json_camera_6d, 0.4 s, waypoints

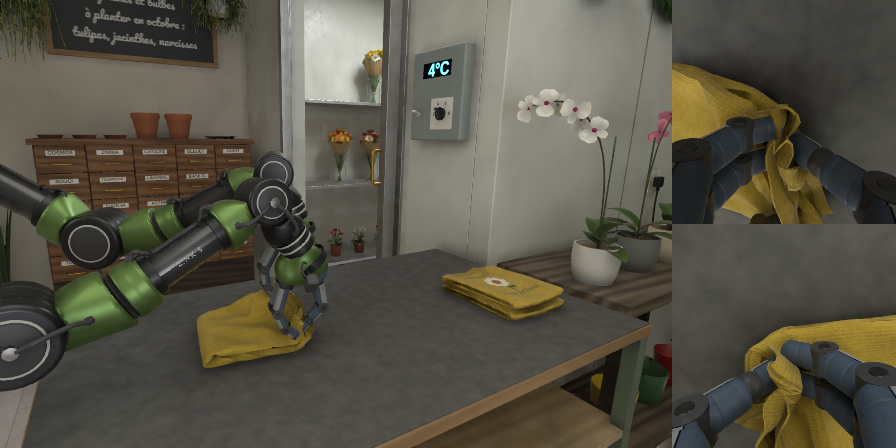R -68 181 700, -10 97 24, -93 0 -38, 0, tips 0 -6 142, 12 7 144, -12 8 144. L -117 132 802, -28 96 5, 88 23 42, 1, tips 0 9 143, 12 -9 145, -12 -9 145. Base. Camera 1166, 1 -98 -22
{"right": {"position": [-0.068, 0.181, 0.700], "rotation": [0.366, 0.254, -0.895, -0.926, 0.001, -0.379], "gripper": 0.000, "thumb": [0.000, -0.006, 0.142], "index": [0.012, 0.007, 0.144], "middle": [-0.012, 0.008, 0.144]}, "left": {"position": [-0.117, 0.132, 0.802], "rotation": [-0.389, -0.156, 0.908, 0.878, 0.234, 0.417], "gripper": 0.001, "thumb": [0.000, 0.009, 0.143], "index": [0.012, -0.009, 0.145], "middle": [-0.012, -0.009, 0.145]}, "base": [0.000, 0.000, 0.000]}

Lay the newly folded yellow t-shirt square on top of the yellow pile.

{"right": {"position": [-0.060, 0.181, 0.703], "rotation": [0.371, 0.256, -0.893, -0.929, 0.089, -0.360], "gripper": 0.046, "thumb": [0.000, -0.033, 0.146], "index": [0.012, 0.032, 0.147], "middle": [-0.012, 0.032, 0.147]}, "left": {"position": [-0.117, 0.132, 0.802], "rotation": [-0.389, -0.156, 0.908, 0.879, 0.233, 0.417], "gripper": 0.000, "thumb": [0.000, -0.009, 0.133], "index": [0.012, 0.006, 0.138], "middle": [-0.012, 0.006, 0.138]}, "base": [0.000, 0.000, 0.000]}
